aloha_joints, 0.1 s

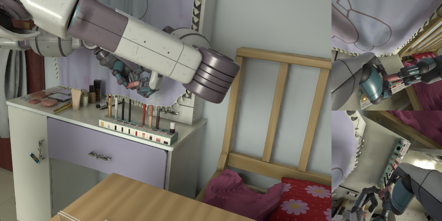R joints 76 52 -61 105 94 -78 143, 653 -113 193, 1 91 -41, -20 -40 -89, 6, tips 22 39 133, 27 75 135, 9 56 78. L joints 78 37 -70 104 71 -54 78, 653 -81 168, -40 -68 -62, -89 12 44, 5, tips 25 -40 132, 27 -75 135, 9 -56 78. Torso joints 488. Base. Camera -440 -879 551, 82 46 -33, 51 -86 8
[1.355, 0.645, -1.227, 1.821, 1.232, -0.945, 1.354, 0.04, 0.025, -0.040, 0.132, 0.027, -0.075, 0.135, 0.009, -0.056, 0.078, 1.328, 0.901, -1.072, 1.834, 1.644, -1.359, 2.501, 0.05, 0.022, 0.039, 0.133, 0.027, 0.075, 0.135, 0.009, 0.056, 0.078, 0.488, 0.000, 0.000, 0.000]

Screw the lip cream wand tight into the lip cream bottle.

[1.355, 0.645, -1.227, 1.822, 1.229, -0.944, 1.355, 0.00, 0.026, -0.052, 0.128, 0.029, -0.062, 0.128, 0.009, -0.056, 0.078, 1.342, 0.870, -1.072, 1.768, 1.733, -1.433, 2.559, 0.00, 0.025, 0.047, 0.130, 0.028, 0.068, 0.132, 0.009, 0.056, 0.078, 0.488, 0.000, 0.000, 0.000]
